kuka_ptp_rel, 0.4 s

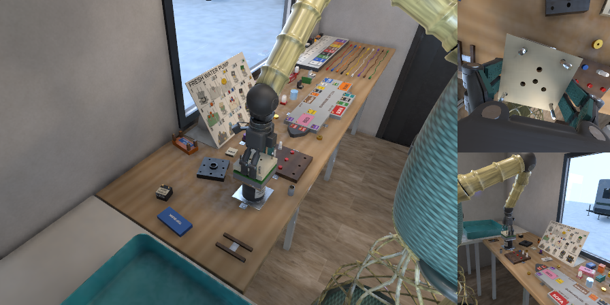R joints 120 7 48 116 -72 -46 84, 562 90 145, -1 0 -100, 10 -99 0, 104. Torso joints 714. Base. Camera 193 676 744, 50 -60 -63, -77 -64 0

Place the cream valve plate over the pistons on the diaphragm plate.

PTP_REL {A1 -0.48, A2 -0.39, A3 -0.63, A4 -0.17, A5 -0.58, A6 0.69, A7 0.31}
GRIP(90.0)
